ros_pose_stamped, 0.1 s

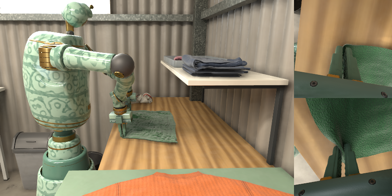R 345 -99 775, 8 4 -100, 98 -18 7, 8. L 354 336 788, 5 30 -95, 100 -2 4, 5. Base. Camera 441 -1188 1229, 3 97 -23, 100 -3 0
right_pose: {position: {x: 0.3451, y: -0.0990, z: 0.7752}, orientation: {x: 0.766, y: 0.641, z: 0.045, w: 0.011}}
right_gripper: {position: 0.0078}
left_pose: {position: {x: 0.3544, y: 0.3357, z: 0.7877}, orientation: {x: -0.705, y: -0.692, z: -0.124, w: 0.093}}
left_gripper: {position: 0.0046}
base: {forward: 0.0000, left: 0.0000, turn_left: 0.000}

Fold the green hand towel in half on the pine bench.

right_pose: {position: {x: 0.3478, y: -0.0997, z: 0.7738}, orientation: {x: 0.767, y: 0.640, z: 0.044, w: 0.010}}
right_gripper: {position: 0.0066}
left_pose: {position: {x: 0.3547, y: 0.3357, z: 0.7875}, orientation: {x: -0.704, y: -0.693, z: -0.124, w: 0.094}}
left_gripper: {position: 0.0000}
base: {forward: -0.0001, left: 0.0000, turn_left: 0.000}
